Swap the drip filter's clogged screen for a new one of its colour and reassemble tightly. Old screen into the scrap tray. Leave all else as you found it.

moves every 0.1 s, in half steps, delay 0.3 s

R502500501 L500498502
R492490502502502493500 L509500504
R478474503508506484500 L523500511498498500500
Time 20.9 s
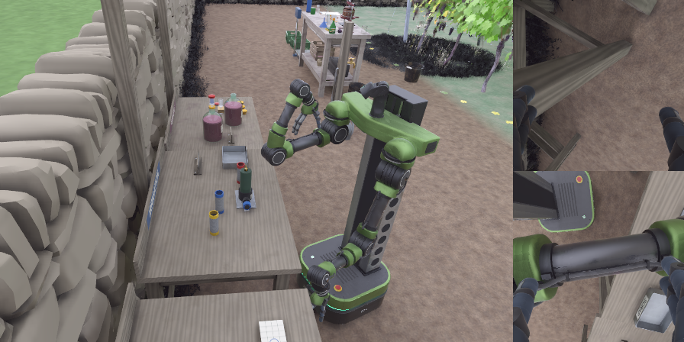C534 R574709667500600500411500455126t500425646i512574647m488574647e533734645 L574858496467588465581545537126t500575645i512426647m488426647e641810569

R454454507517512467500 L536502522496504499500
R429438511524518453500 L545502534494514499500
R417426516522520439500 L546502545496528499500
R420420519518518428500 L541500552498542500500
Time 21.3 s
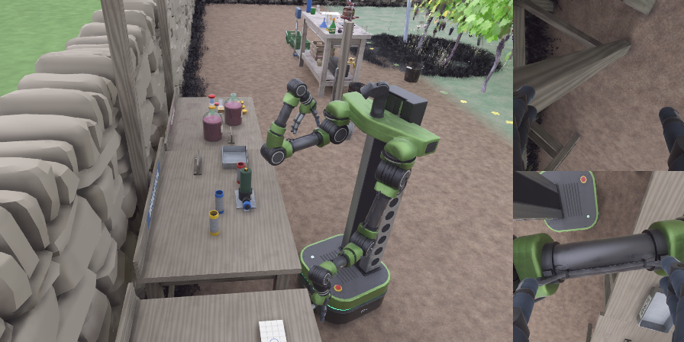C534 R572706667506600503410507457126t500425646i512574647m488574647e532734647 L577858497467588464581545537126t500575645i512426647m488426647e642811570

R434416516504514423500 L536498555500550498500
R447414509491512420500 L534498556501554498500
R451412502477512421500 L534498556503554495500
R450412496469512421500 L536498557503554495500
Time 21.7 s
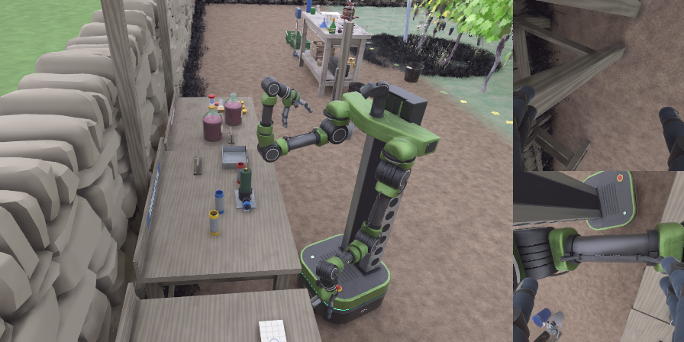C534 R559693670544589513416546470126t500425646i512574647m488574647e527737658 L584858505461587469587546520126t500575645i512426647m488426647e650814578

R445414495466514426500 L540496556502550493500
R441420494468518434500 L542494554501548494500
R450434496471518447500 L537494541501540494500
R469452499475516463500 L525498525501530494500
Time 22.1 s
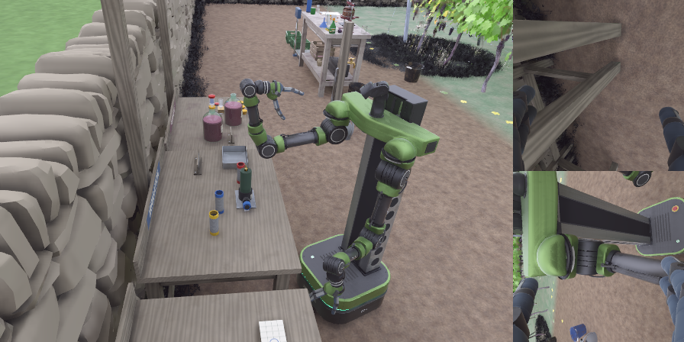C534 R551677670581558498445576466126t500425646i512574647m488574647e524738670 L590858515456588484590543491126t500575645i512426647m488426647e658816585

R486470501482512478500 L513500511501520494500
hold
hold
R504498501
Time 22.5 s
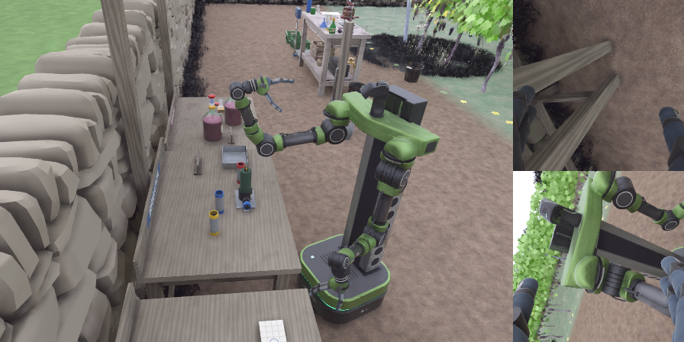C534 R542666669594530481465583457126t500425646i512574647m488574647e523740677 L595857522457590495587540471126t500575645i512426647m488426647e663816591

hold
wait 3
R506498501
hold
R506498501
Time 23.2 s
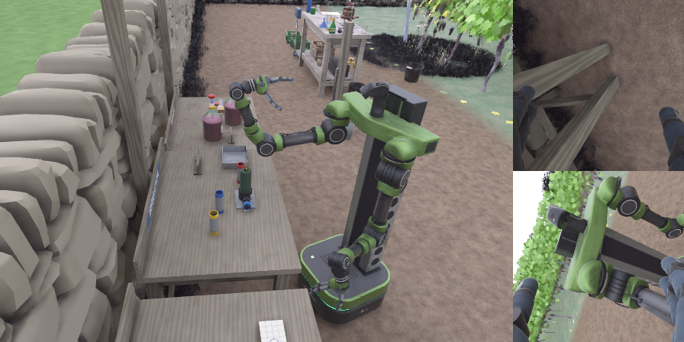C534 R542664669594526479467583455126t500425646i512574647m488574647e523741678 L596857522458591496587539468126t500575645i512426647m488426647e663816591

hold
hold
hold
R502496501 L502498500
R502492501e500494500 L502492500e500494498
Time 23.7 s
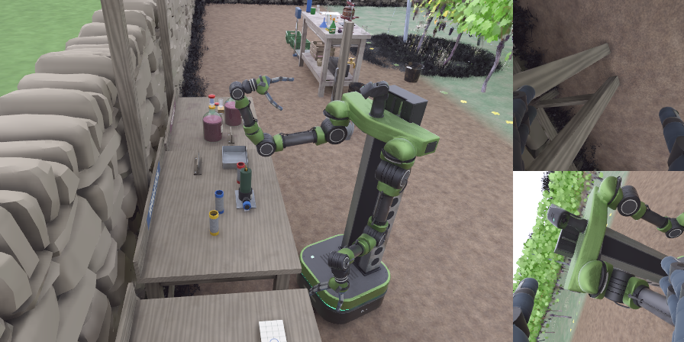C534 R543664669594526479467583456126t500425646i512574647m488574647e523741678 L596857522458591496587539468126t500575645i512426647m488426647e663816591

R502484501e500488500 L502484500e500486498
R504478499e500480500 L502476500e500476498
R504470499e501472498 L502470501e500468498
R504462499e501464498 L502462501e500462498
R502454501e500456500 L500456502e498456499
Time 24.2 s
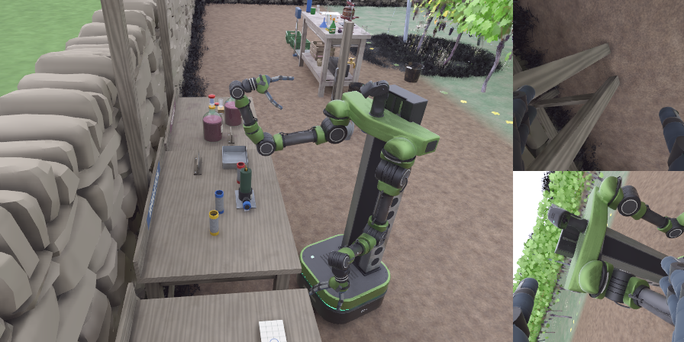C534 R543663669594526479467583456126t500425646i512574647m488574647e523740678 L596856522458591496587539468126t500575645i512426647m488426647e663815591

R502446501e500450500 L500448500e498452499
R502440501e498442500 L500440500e497450497
R504438499e500442498 L502438500e497450497
R504444499e500448498 L502444500e498450499
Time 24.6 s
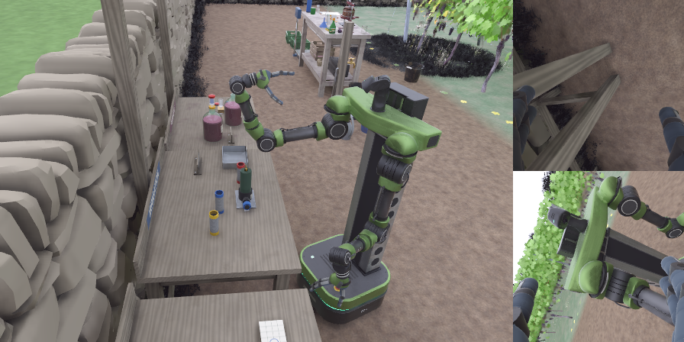C534 R543656669594526479467583456126t500425646i512574647m488574647e523733678 L596849522458591496587539468126t500575645i512426647m488426647e663809591

R504446499e500450498 L502448500e498450499
R502450501e500452500 L502450500e498450499
R502448501e500452500 L502450500e498450499
R502452501e500454500 L502452501e500450498
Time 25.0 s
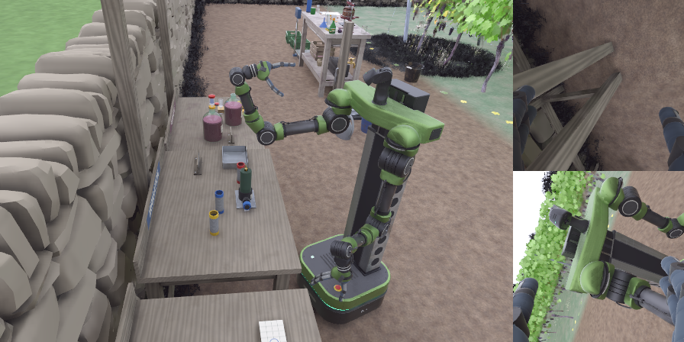C534 R543645669594526479467583456126t500425646i512574647m488574647e523723678 L596839522458591496587539468126t500575645i512426647m488426647e663800590

R504450499e500452500 L502450501e498450499
R504452499e502454500 L500452502e500450498
R504448499e500450500 L500448500e498450499
R502450501e500452500 L502450500e498450499
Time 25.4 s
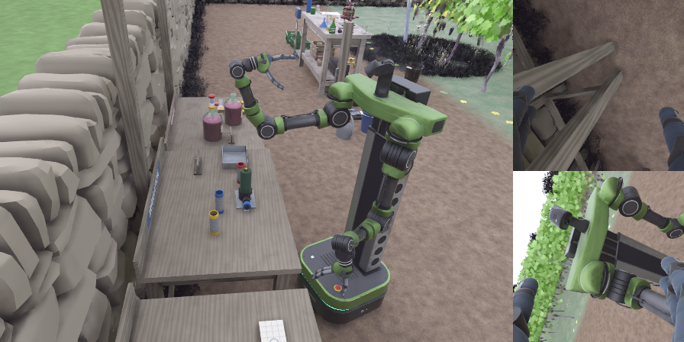C534 R543637669594526479467583456126t500425646i512574647m488574647e523714678 L596830522458591496587539468126t500575645i512426647m488426647e663792590

R502450501e500452500 L502450500e498450499
R502448501e500450500 L502448500e498450499
R504448501e500450500 L502448500e498450499
R504448499e500450498 L502448500e498450499
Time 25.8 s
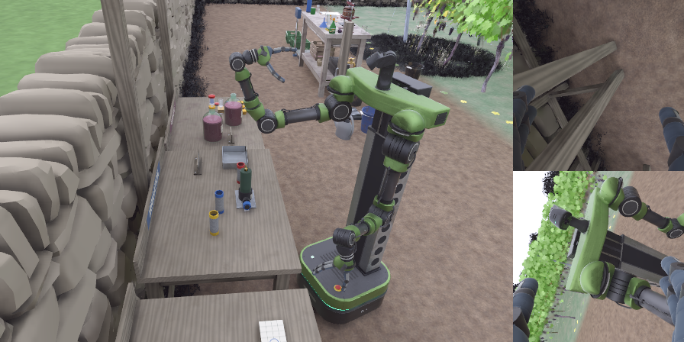C534 R543628669594526479467583456126t500425646i512574647m488574647e523706678 L596821522458591496587539468126t500575645i512426647m488426647e663783590

R504450499e500452498 L502450500e498450499
R504450499e500452500 L502450500e498450499
R502450501e500452500 L500450502e498450499
R502450501e500452500 L500450502e498450499
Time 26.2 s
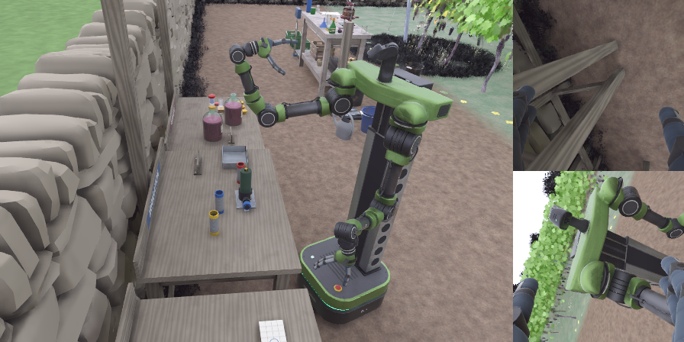C534 R543618669594526479467583456126t500425646i512574647m488574647e523695678 L596811522458591496587539468126t500575645i512426647m488426647e663772590

R502450501e500452500 L502452501e500450498
R504450501e500452500 L502452500e498450499
R504448499e500450498 L502448500e498450499
R504448499e500450498 L502448500e498450499
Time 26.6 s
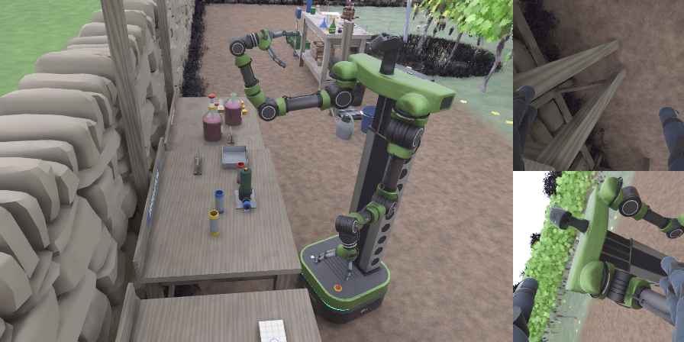C534 R543610669594526479467583456126t500425646i512574647m488574647e523688678 L596803522458591496587539468126t500575645i512426647m488426647e663765590

R504448499e500450498 L502448500e498450499
R504448501e500450500 L502448500e498450499
R504450501e500452500 L502450501e498450499
R504448501e500450500 L502448501e498450499
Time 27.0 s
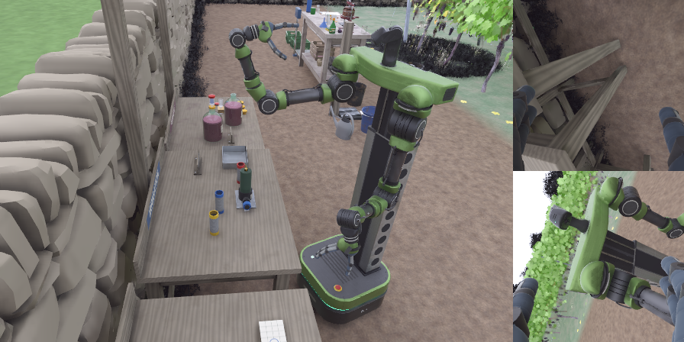C534 R543601669594526479467583456126t500425646i512574647m488574647e523679678 L596795522458591496587539468126t500575645i512426647m488426647e663756590

R502450501e500452500 L502452501e498450499
R502450501e500452500 L502452500e498450499
R502450501e500452500 L502452500e498450499
R504448499e500450498 L502448500e497450497
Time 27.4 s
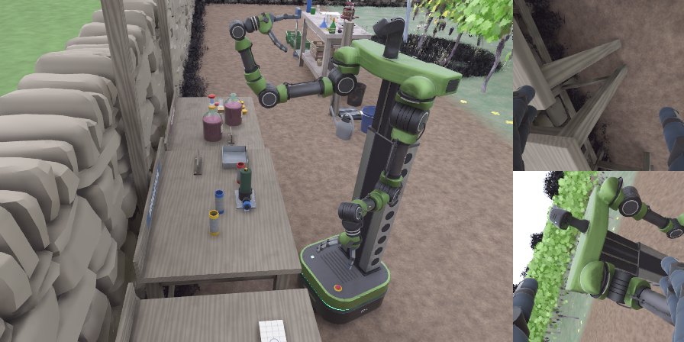C534 R543593669594526479467583456126t500425646i512574647m488574647e523670678 L596786522458591496587539468126t500575645i512426647m488426647e663748591

R504450499e500452498 L502448500e498450499
R504450499e500452498 L502450500e498450499
R504448501e500450500 L502448500e498450499
R504448501e500450500 L502448501e498450499
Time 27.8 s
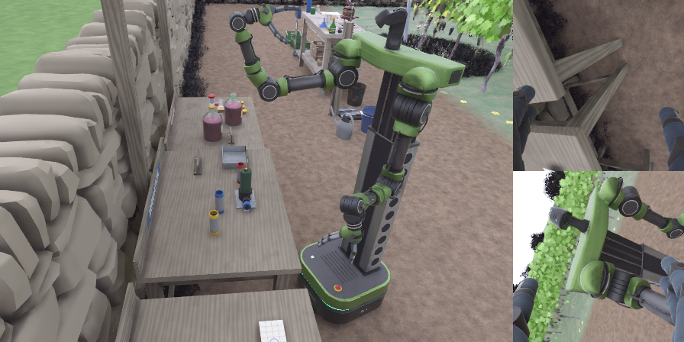C534 R542584669594526479467583456126t500425646i512574647m488574647e523662678 L596777522458591496587539468126t500575645i512426647m488426647e663739591

R504450501e500452500 L502450501e498450499
R504450501e500452500 L502452501e498450499
R504452501e502454500 L502454500e498450499
R504456499e502458500 L502458500e498450499
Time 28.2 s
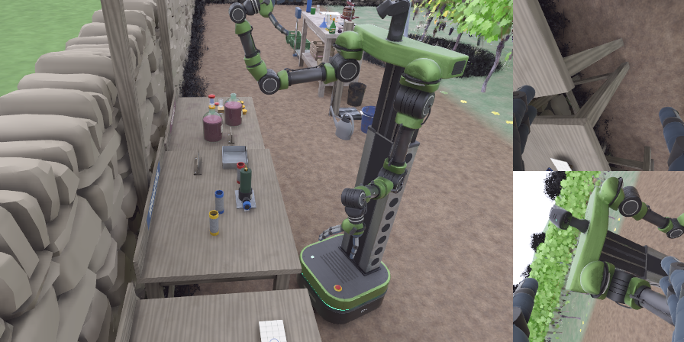C534 R543575669594526479467583456126t500425646i512574647m488574647e523653678 L596768522458591496587539468126t500575645i512426647m488426647e663730591

R504464499e502466500 L502464500e500454498
R504472499e502474500 L502472501e500464498
R504480501498500500500 L502480501e498478499
Le498490499
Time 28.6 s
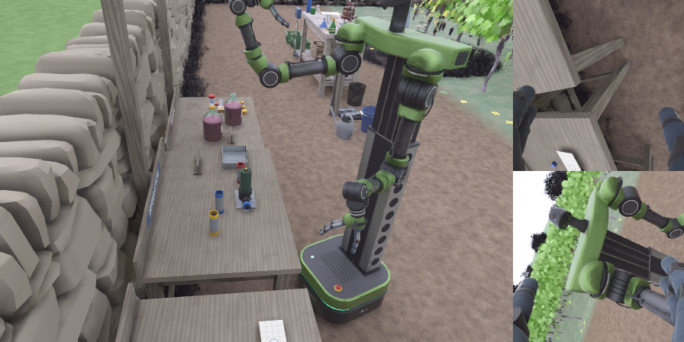C534 R543567669594526479467583456126t500425646i512574647m488574647e523645678 L596761522458591496587539468126t500575645i512426647m488426647e663721591

R502494501 L502494500
hold
hold
hold
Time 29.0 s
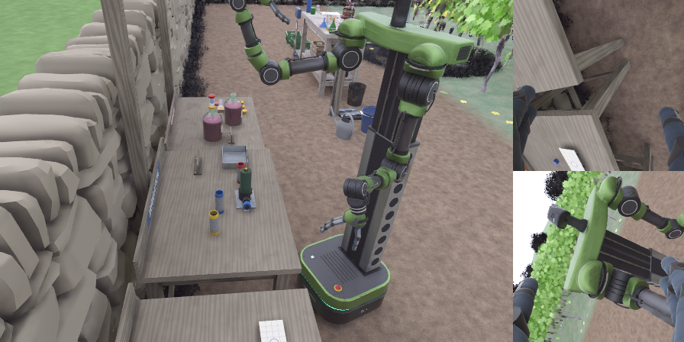C534 R543564669594526479467583455126t500425646i512574647m488574647e523641678 L596758522458591496587539468126t500575645i512426647m488426647e664716591

R493492498503500485500t500502500i500498500m500498500 L481494509500512500500
R477484497504500466500t500511500i500489500m500489500 L458490521497524497500
R449480494509500442500t500512500i500488500m500488500 L434486532497536495500
R423482490511500425500t500511499i500489499m500489499 L421482540494544493500
R400492487513500410500t500510499i500490499m500490499 L417480547494548493500
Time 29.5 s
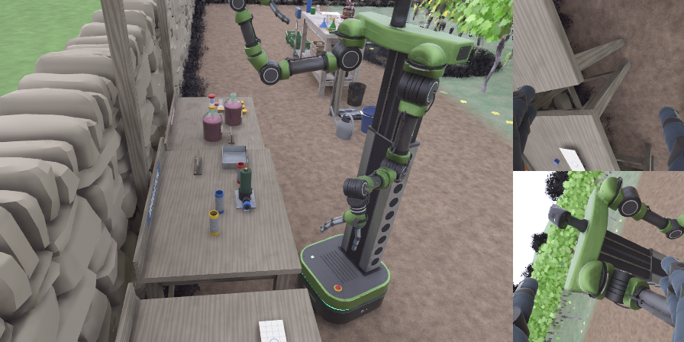C534 R542564669595524479468584455126t500426646i512573647m488573647e523641678 L595757523458591497586539467126t500575645i512426647m488426647e663716591

R385506484513500402500t500511500i500489500m500489500 L418478551494548493500
R375528483512500398500t500502500i500499500m500499500 L421478556495548495500
R368548482514500396500t500511501i500492501m500492501 L424476561495546495500
R368572482513500400500t500503500i500497500m500497500 L427474565494546493500
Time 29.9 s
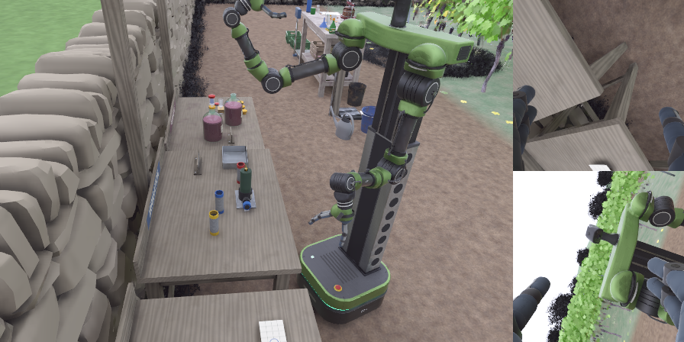C534 R530560667597486479505592461101t500440645i512558647m488558647e527654679 L582755529462592504577534446126t500575645i512426647m488426647e658716587

R373590483513502402500t500504500i500496500m500496500 L430476568494546493500
R381606483513502408500t500506500i500496500m500496500 L432476570494544493500
R389618484512500413500t500520498i500485499m500485499 L435474571495544495500
R402628485511500419500t500505500i500496500m500496500 L440474574492544494500
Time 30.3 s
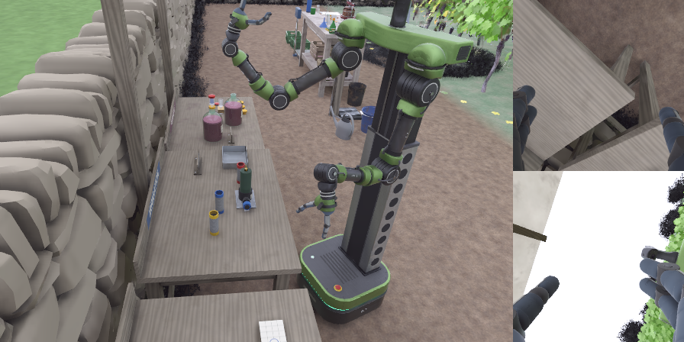C534 R506566664571434476558575468083t500450646i512550647m488550647e538676680 L568751540468594510560528425126t500575645i512426647m488426647e651715585

R412634486510500421500t500494500i500503500m500503500 L443472578492544494500
R425642489511500425500 L445472581492542494500
R436648491511500427500 L450472582493542496500
R447652494510500430500 L453472585493542496500
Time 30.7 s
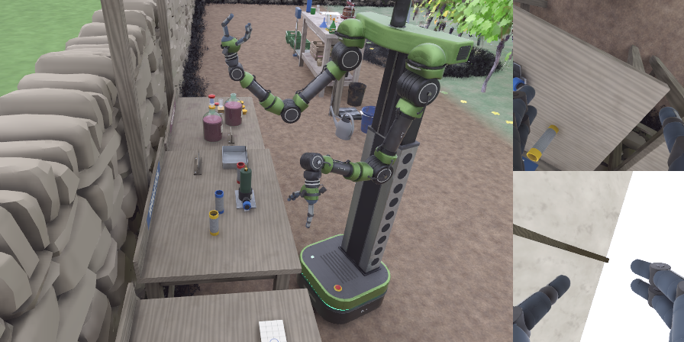C534 R484586661527409470589536472062t500462645i512541647m488541647e554694682 L556747552476596514538523410126t500575645i512426647m488426647e643714585

R457656494510502430500 L457470586493540496500
R470658495510502432500 L461470587492540494500
R480660494513502433500 L464470589492540494500
R491660490520504438500 L468470590490540494500
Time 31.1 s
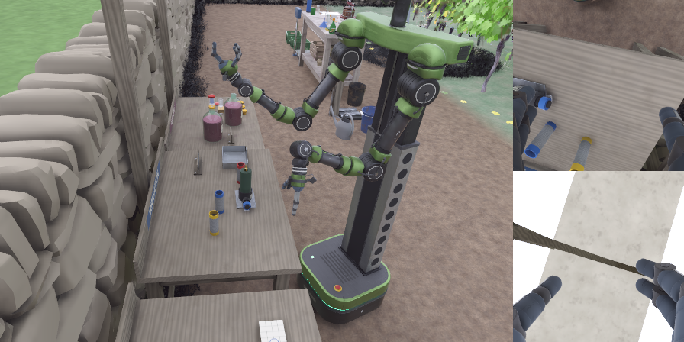C534 R470612659485408464596495473079t500451646i512548647m488548647e570705684 L547742567483598514514517402126t500575645i512426647m488426647e635712588

R500658484533506443500 L471468591491538496500
R505648476551508449500 L475468592491538496500
R508632471567508455500 L477466592491538496500
R508616473581506462500 L481468593491538496500
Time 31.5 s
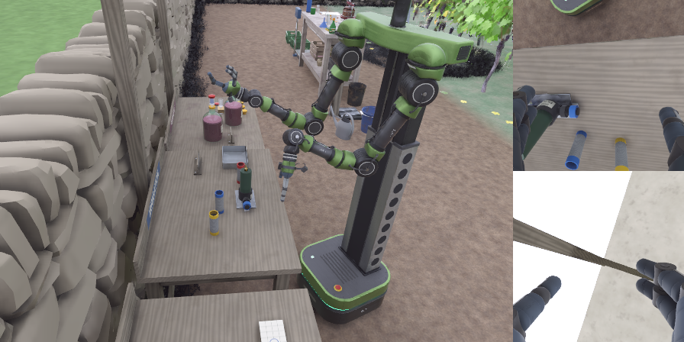C534 R464641658450424458586459470080t500451646i512548647m488548647e586712687 L540737583491599512491511401126t500575645i512426647m488426647e628709592

R510606481592506465500 L486466594491536496500
R512600497597504468500 L490466595491536496500
R518600514600502470500 L493466592491534496500
R524600533600498470500 L497470581491530498500
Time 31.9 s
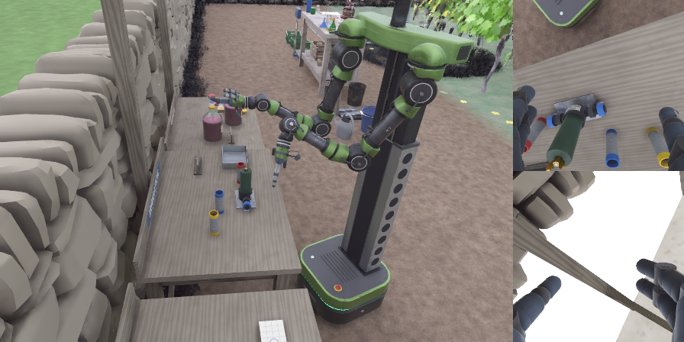C534 R464667654430461440571452448080t500451646i512548647m488548647e595714688 L535732599496600508468506405126t500575645i512426647m488426647e623706599

R532602546601496467500 L501474564493524498500
R541606560598496462500 L504484540
R550610572594494457500
R561608582591492451500 L503498503500502500500
